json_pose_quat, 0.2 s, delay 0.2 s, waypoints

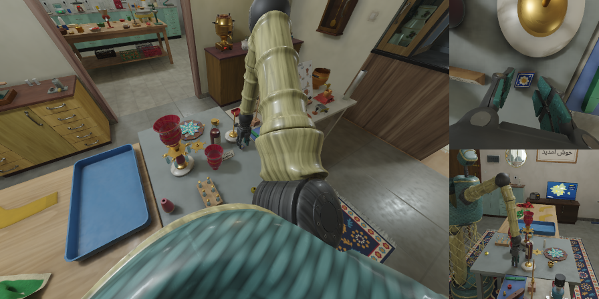R 492 -673 45, -1 0 -100, -36 -93 1, 47. Base. Head -48 49. Camera 103 -59 817, 44 -48 -76, -74 -67 0
{"arm": {"position": [0.492, -0.673, 0.045], "rotation": [0.002, 0.983, -0.184, -0.004], "gripper": 0.047}, "base": [0.000, 0.000, 0.000], "head": [-0.832, 0.863]}

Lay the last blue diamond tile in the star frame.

{"arm": {"position": [0.493, -0.672, 0.039], "rotation": [0.003, 0.983, -0.184, -0.002]}, "base": [0.000, 0.000, 0.001], "head": [-0.827, 0.861]}
